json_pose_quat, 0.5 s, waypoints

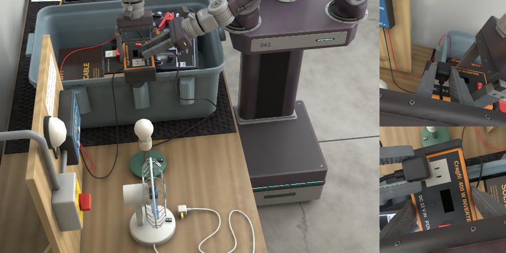R 187 -547 909, 22 0 -97, 2 -100 1, 96. L 238 -519 969, 0 -89 -46, -100 0 0, 25. Camera 1589 -517 2036, -69 6 -72, 11 99 -2
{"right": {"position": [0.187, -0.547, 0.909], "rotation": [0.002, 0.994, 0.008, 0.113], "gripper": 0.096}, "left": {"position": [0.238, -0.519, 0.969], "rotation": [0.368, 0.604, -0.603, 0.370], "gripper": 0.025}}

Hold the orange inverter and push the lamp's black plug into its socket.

{"right": {"position": [0.187, -0.547, 0.911], "rotation": [0.000, 0.994, 0.005, 0.113], "gripper": 0.086}, "left": {"position": [0.235, -0.536, 0.963], "rotation": [0.369, 0.604, -0.601, 0.372], "gripper": 0.000}}
